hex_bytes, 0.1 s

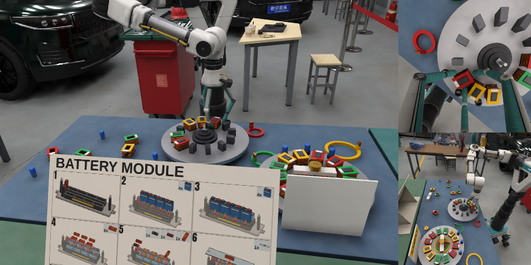R 35 521 996, 0 100 0, -100 0 -8, 48, tips 0 -31 199, 26 15 199, -26 15 200. Base. Camera 573, -2 49 87, 100 4 0

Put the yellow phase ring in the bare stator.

7F67CA7987F8809839B628007DA8008318168007E0812800800800800
